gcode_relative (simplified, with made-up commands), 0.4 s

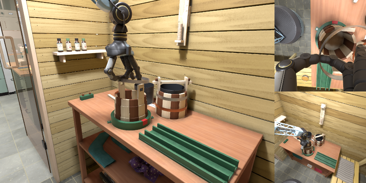R 507 -440 1006, -4 3 -100, 78 -63 -5, 0, tips 0 -12 157, 30 106 172, 0 7 159, -30 95 176. Camera -203 -622 1191, 94 14 -31, 14 -99 0

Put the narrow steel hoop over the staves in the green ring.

G91 G1 X-6.1 Y4.9 Z-3.4
